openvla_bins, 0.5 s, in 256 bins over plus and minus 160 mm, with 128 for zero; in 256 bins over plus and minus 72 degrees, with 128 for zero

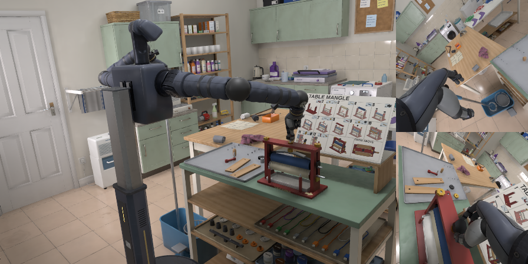R 434 19 1506, 9 96 27, 4 -28 96, 20, tips 14 22 124, 15 68 125, 7 45 63, -10 43 56, -22 42 51. L -226 -344 2064, 8 96 27, -74 24 -63, 75, tips 15 -2 125, 24 -92 125, 6 -92 126, -10 -40 66, -21 -40 59. Base. Camera 701, -8 -96 -26

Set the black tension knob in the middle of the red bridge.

128 131 129 129 137 130 11 129 129 129 128 128 128 128 128 128 128 128 128 128 128 128 128 128 128 128 128 128 200 128 128 128 128 128 128 128 128 128 128 128 128 128 128 128 128 128 128
